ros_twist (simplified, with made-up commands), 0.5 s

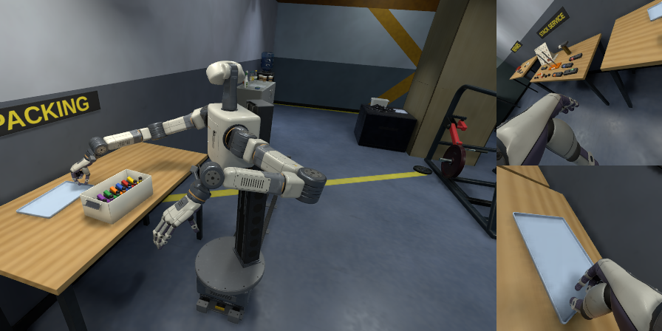R 746 -291 39, 0 0 -100, 100 -8 0, 5, tips 15 32 125, 16 61 125, 6 43 74, -10 40 66, -21 39 59. L 399 480 218, 0 1 -100, -100 -8 0, 96, tips 15 12 123, 21 -106 124, 4 -106 125, -13 -107 122, -28 -104 102. Base. Camera 498 1106 767, -41 -80 -44, -90 43 7

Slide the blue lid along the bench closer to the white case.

right_twist: {linear: {x: -0.001, y: -0.002, z: -0.034}, angular: {x: 0.00, y: 0.00, z: 0.00}}
right_gripper: {position: 0.005}
right_thumb: {thumb_x: 0.000, thumb_y: 0.000, thumb_z: 0.000}
right_index: {index_x: -0.002, index_y: 0.002, index_z: 0.000}
right_middle: {middle_x: 0.000, middle_y: 0.000, middle_z: 0.000}
right_ring: {ring_x: 0.000, ring_y: 0.000, ring_z: 0.000}
right_little: {little_x: 0.000, little_y: 0.000, little_z: 0.000}
left_twist: {linear: {x: 0.000, y: 0.000, z: 0.000}, angular: {x: 0.00, y: 0.00, z: 0.00}}
left_gripper: {position: 0.096}
left_thumb: {thumb_x: 0.000, thumb_y: 0.000, thumb_z: 0.000}
left_index: {index_x: 0.000, index_y: 0.000, index_z: 0.000}
left_middle: {middle_x: 0.000, middle_y: 0.000, middle_z: 0.000}
left_ring: {ring_x: 0.000, ring_y: 0.000, ring_z: 0.000}
left_little: {little_x: 0.000, little_y: 0.000, little_z: 0.000}
cmd_vel: {linear: {x: 0.000, y: 0.000}, angular: {z: 0.000}}
